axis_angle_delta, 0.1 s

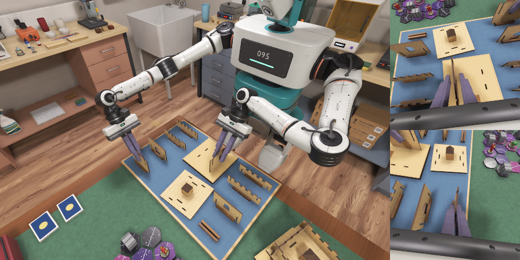R 628 -201 76, 1 52 -86, 100 -1 1, 4. L 407 33 78, 52 0 -85, 0 -100 0, 25. Base. Camera 833 324 730, -51 -50 -70, -69 72 -2

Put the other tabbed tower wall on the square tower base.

right position: 0.0 0.0 0.8; gripper: 0.0
left position: 0.0 0.0 0.8; rotation: -0.02 -0.07 -1.00 0.3
base: 0.0 0.0 0.0
